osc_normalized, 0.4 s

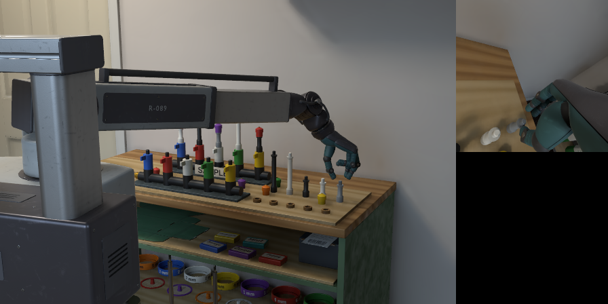R 730 -443 930, 0 1 -100, 50 -86 -1, 27, tips 15 27 122, 23 69 123, 7 68 123, -8 31 78, -18 32 70. Base. Camera -927 -699 1384, 92 33 -23, 33 -94 -1

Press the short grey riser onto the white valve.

[0.003, 0.004, -0.266, -0.012, -0.005, 0.001, 0.78, 0.001, 0.044, -0.001, 0.000, -0.051, -0.007, 0.000, -0.044, 0.000, 0.000, 0.000, 0.000, 0.000, 0.000, 0.000, 0.000, 0.000, 0.000]
